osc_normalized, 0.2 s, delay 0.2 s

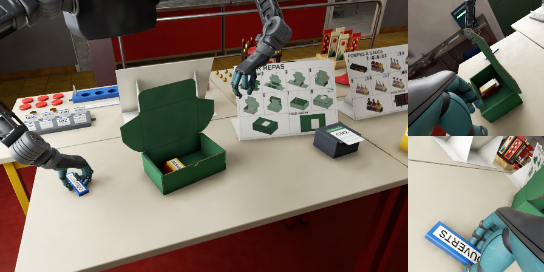R 331 -370 817, 0 0 -100, -7 100 0, 31, tips 15 21 125, 24 67 126, 6 66 126, -10 40 66. L 545 182 1048, 0 -7 -100, 12 99 -7, 30, tips 15 -24 125, 24 -69 125, 6 -69 125, -10 -40 66. Base. Camera 1238 -548 1474, -67 53 -51, 63 77 -3

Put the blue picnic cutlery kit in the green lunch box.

[0.000, 0.000, 0.200, 0.000, 0.000, 0.000, 0.70, 0.006, 0.050, -0.015, -0.001, -0.022, -0.010, -0.006, -0.017, -0.009, 0.000, 0.000, -0.006, 0.000, 0.000, 0.000, 0.000, 0.000, 0.000, 0.36, 0.000, 0.000, 0.000, 0.000, 0.000, 0.000, 0.000, 0.000, 0.000, 0.000, 0.000, 0.000, 0.000, 0.000, 0.000]
